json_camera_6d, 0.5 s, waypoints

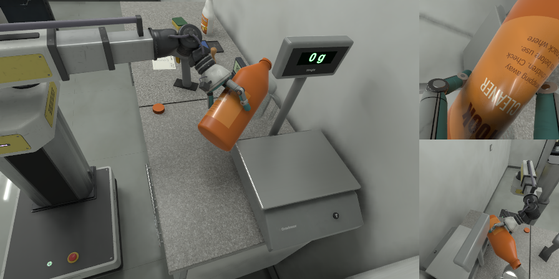R 85 -90 711, 60 78 17, -46 16 87, 83, tips 0 -42 149, 40 35 146, -47 26 146. Camera 660, 12 -63 -77
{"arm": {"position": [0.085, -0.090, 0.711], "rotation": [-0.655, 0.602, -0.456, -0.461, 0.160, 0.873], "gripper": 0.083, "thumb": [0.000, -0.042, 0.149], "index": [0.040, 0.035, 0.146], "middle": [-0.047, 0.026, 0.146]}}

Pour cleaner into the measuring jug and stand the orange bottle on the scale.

{"arm": {"position": [0.081, -0.089, 0.706], "rotation": [-0.648, 0.550, -0.528, -0.501, 0.214, 0.838], "gripper": 0.068, "thumb": [0.000, -0.016, 0.141], "index": [0.031, 0.012, 0.145], "middle": [-0.037, 0.007, 0.145]}}
